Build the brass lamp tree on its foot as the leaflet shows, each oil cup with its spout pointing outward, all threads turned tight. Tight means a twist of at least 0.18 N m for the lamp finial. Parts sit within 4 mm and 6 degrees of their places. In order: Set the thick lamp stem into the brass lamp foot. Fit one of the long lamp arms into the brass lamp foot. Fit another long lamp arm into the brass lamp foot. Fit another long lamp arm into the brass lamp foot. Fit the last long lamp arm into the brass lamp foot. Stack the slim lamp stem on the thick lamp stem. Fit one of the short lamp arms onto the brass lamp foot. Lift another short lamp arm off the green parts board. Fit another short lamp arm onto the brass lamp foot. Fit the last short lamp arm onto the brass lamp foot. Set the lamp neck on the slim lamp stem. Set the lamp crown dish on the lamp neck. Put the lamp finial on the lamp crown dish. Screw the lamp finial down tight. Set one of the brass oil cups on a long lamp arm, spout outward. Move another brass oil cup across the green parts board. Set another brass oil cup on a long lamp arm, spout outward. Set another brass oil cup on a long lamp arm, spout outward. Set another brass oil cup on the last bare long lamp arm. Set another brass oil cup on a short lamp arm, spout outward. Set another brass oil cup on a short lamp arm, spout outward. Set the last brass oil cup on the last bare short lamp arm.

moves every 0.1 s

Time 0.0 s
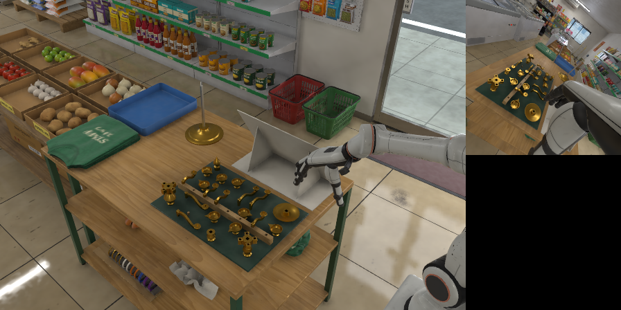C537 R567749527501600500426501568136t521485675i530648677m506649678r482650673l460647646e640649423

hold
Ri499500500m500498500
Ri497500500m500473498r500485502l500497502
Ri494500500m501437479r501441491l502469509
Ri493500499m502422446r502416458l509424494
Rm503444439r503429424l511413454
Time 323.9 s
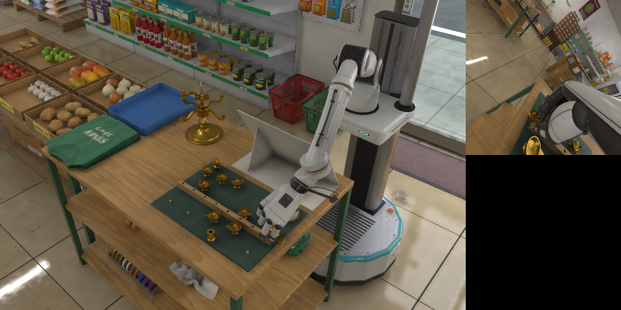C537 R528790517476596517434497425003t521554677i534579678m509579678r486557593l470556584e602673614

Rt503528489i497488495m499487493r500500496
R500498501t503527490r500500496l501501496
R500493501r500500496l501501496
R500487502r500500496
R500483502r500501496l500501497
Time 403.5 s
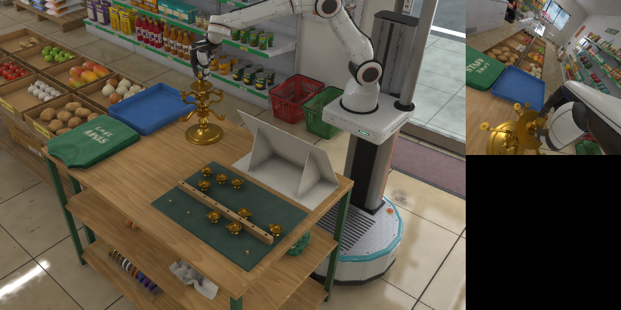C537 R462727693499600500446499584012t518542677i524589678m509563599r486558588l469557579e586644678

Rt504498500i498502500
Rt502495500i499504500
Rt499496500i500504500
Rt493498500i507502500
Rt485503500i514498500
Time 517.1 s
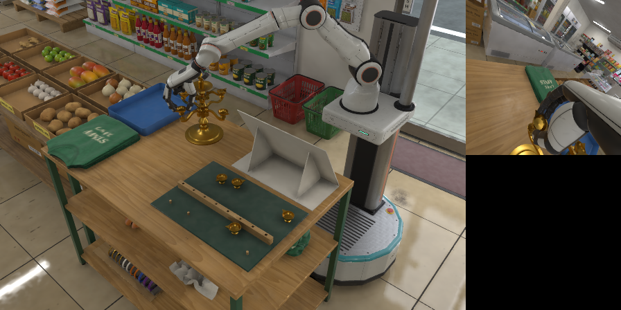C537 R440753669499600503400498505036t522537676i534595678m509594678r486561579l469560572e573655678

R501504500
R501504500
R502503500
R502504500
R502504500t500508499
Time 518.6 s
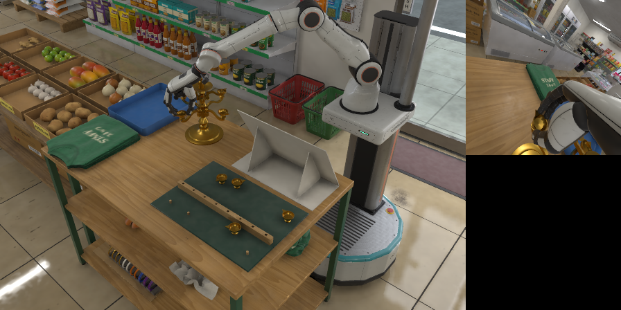C537 R440758669499600502400498506037t522537677i534596678m509595678r486561579l469560572e572657678

Rt500499500i500501500m500501500
Rt500498500m500501500
Rt500498500i500502500m500502500
Rt500497500i500502500m500502500
Rt500495500i500505500m500506500r500499501l500499501
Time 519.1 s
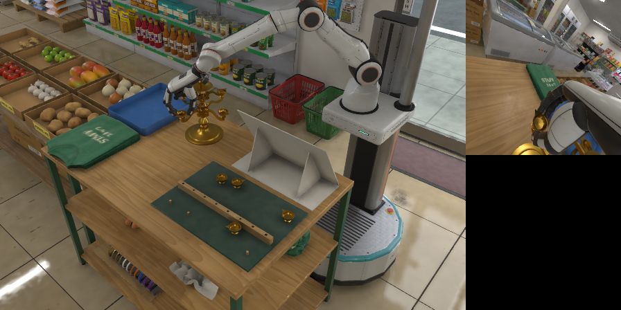C537 R441758669499600502400499506043t522534677i534598678m509597678r486561579l469560572e572657678

Rt500495500i500505500m500506500r500498506l501498505
Rm500505500r500496507l502496506
Rt499499500r500498509l500499506
R501497500i500501500r500499504l500499503
R501487500r500500503l500500502
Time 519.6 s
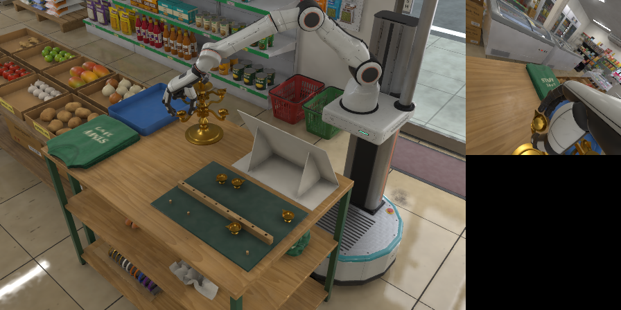C537 R440758669499600502400499506052t521530677i534603678m509603678r486557589l469557579e572657678

R502476499r500500503l501500502
R504466497l501500502
R507465495t500498500i500502500m500502500r500500503l500500502
R510469490t500497500i500503500m500503500r500500503l500500502
R515478484l500500502
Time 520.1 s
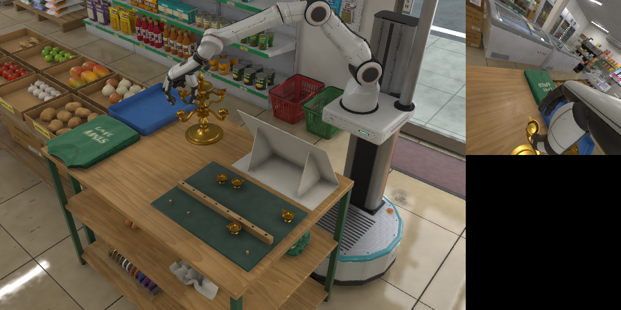C537 R443742665498600502400498506056t521528677i534606678m509605678r486557593l469556582e577651677

R521489478l501500502
R525496472501499500500
R532504464l501499501
R538508457501499500500l500499501
R541511455501499499500
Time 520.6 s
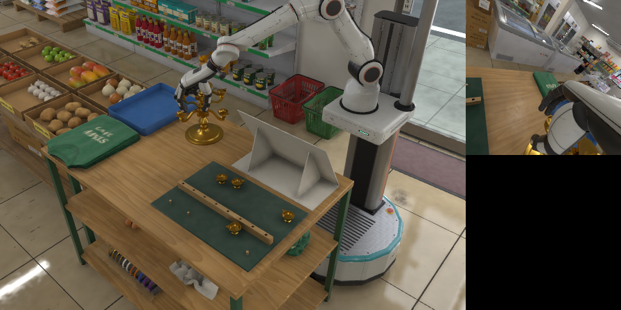C537 R459743646497600503400497505058t521527677i534606678m509606678r486557594l470555584e588643672

R542512453501498499500
R541511454501498499500
R541511453501498499500
R542512453502498499500
R542512453
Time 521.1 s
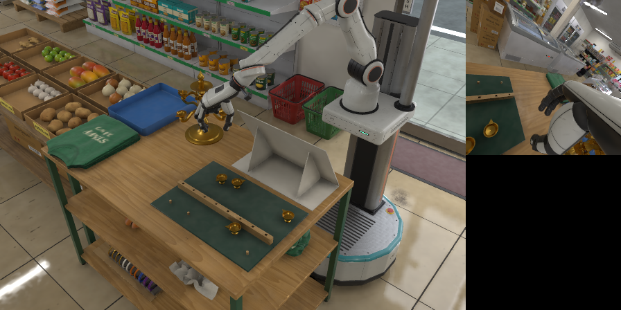C537 R481749621497600506400497501058t521527677i534606678m509606678r486557594l469555584e598639664

R542511453501499499500
R540512455501498499500
R540512455501498499500
R541512454501498499500
R541512454
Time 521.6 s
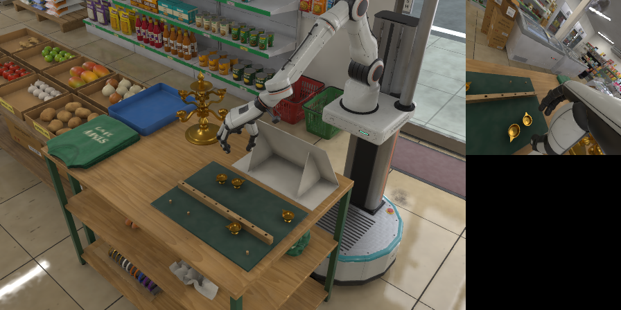C537 R502756595496600509400496499058t521527677i534606678m509606678r486557594l469555584e604639655

R541512455501499499500
R541511454501498499500
R541511454501498500500
R541512454501498500500
R540511454501498499500
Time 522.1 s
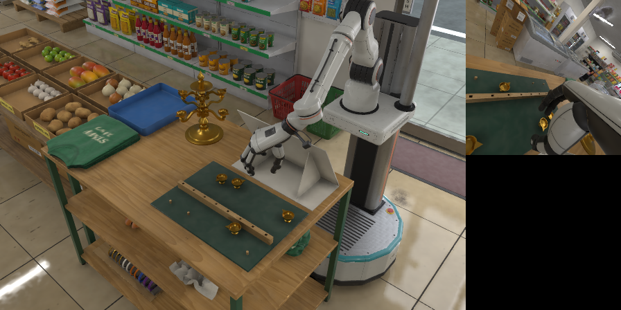C537 R524762569495599511400495496058t521527677i534606678m509606678r486557594l469555584e609643643

R539511455501498499500
R539511455
R535513461500499499500
R531515466
R523519475
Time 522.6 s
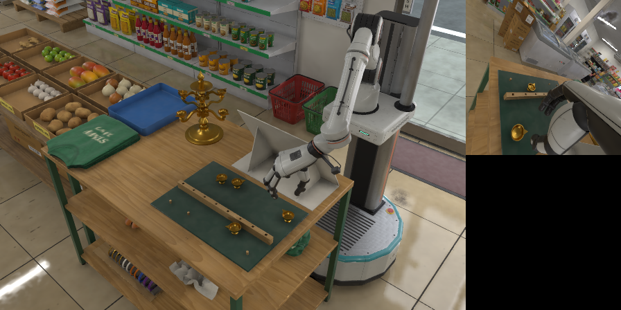C537 R543770546495599513400496494058t521527677i534606678m509606678r486557594l469555584e613651628

R515523485
R508524494
R502520499499499500500
R500512502
hold
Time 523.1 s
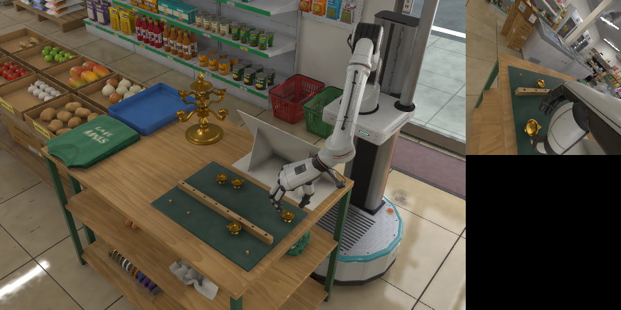C537 R546780544495599513400496493058t521527677i534606678m509606678r486557594l469555584e613657622

hold
hold
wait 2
R499499502
R498499503
hold
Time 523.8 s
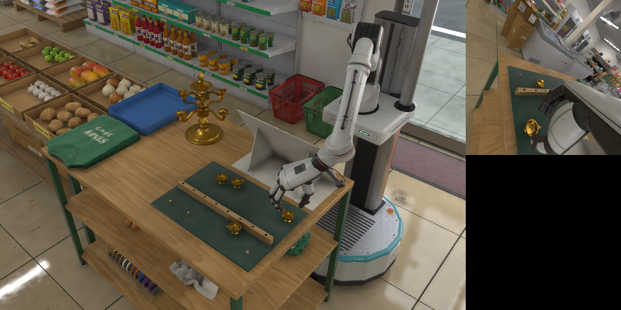C537 R546780544495599512400496493058t521527677i534606678m509606678r486557594l469555584e613656622

hold
hold
R500509502t500501500
R500519503t500505499i500498500m500498499r500500499l501500499
R499525504t500503500m500497500r499500500l501500500
